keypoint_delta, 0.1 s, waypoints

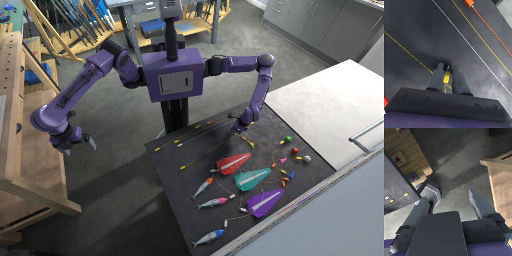R -462 660 369, 0 100 0, -97 0 -23, 94. L 254 913 643, -31 94 14, 41 0 91, 23. Base. Camera 934, 0 81 59, 100 -1 0

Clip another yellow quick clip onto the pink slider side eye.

R499500500 L501501501489501477508501519 B500500500
